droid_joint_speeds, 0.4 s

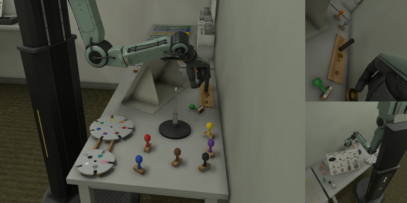R joints -17 6 102 31 -81 -72, 523 247 155, 26 0 -97, 5 100 1, 9, tips 22 36 129, 24 74 131, 8 54 78, -13 51 69. Torso joints 798. Base. Camera 956 -896 728, -45 76 -47, 86 51 0

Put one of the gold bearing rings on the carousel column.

[0.43, -0.20, 0.62, -0.14, -0.25, 0.41, 1.00, 0.000, 0.002, 0.000, 0.000, 0.000, 0.000, 0.000, 0.001, -0.002, 0.000, 0.001, -0.002, 0.000, 0.000, 0.000, 0.000]
